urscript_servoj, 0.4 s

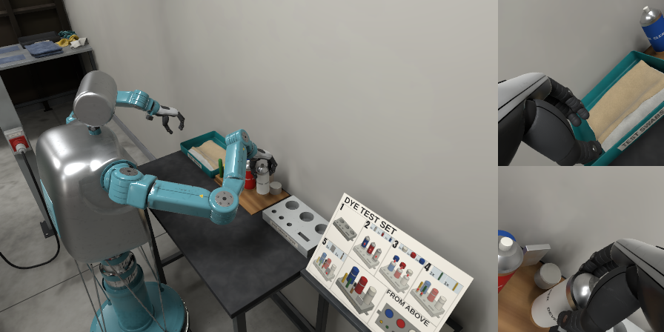R joints 76 45 -59 101 46 -87 54, 589 -251 148, 0 0 -100, 99 -15 0, 45, tips 15 17 124, 21 77 125, 4 77 125. L joints 85 66 -68 138 53 -81 65, 460 230 191, 14 -1 -99, -99 9 -14, 33, tips 15 -23 124, 21 -71 125, 4 -71 125. Torso joints 290. Base. Camera -149 -1219 1038, 47 67 -57, 80 -60 -4
servoj([1.3285, 0.7852, -1.0304, 1.7635, 0.8074, -1.5104, 0.9501]) # right
rq_move(137) # right
set_thumb([0.015, 0.017, 0.124]) # right
set_index([0.021, 0.077, 0.125]) # right
set_middle([0.004, 0.077, 0.125]) # right
servoj([1.4906, 1.1532, -1.1909, 2.4034, 0.9328, -1.4177, 1.1367]) # left
rq_move(168) # left
set_thumb([0.015, -0.023, 0.124]) # left
set_index([0.021, -0.071, 0.125]) # left
set_middle([0.004, -0.071, 0.125]) # left
set_torso([0.290])
set_base([0.000, 0.000, 0.0000])

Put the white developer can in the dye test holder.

servoj([1.3304, 0.8527, -0.9917, 1.7223, 0.8432, -1.4882, 0.8891]) # right
rq_move(176) # right
set_thumb([0.017, 0.043, 0.118]) # right
set_index([0.020, 0.060, 0.122]) # right
set_middle([0.005, 0.066, 0.123]) # right
rq_move(167) # left
set_index([0.021, -0.070, 0.125]) # left
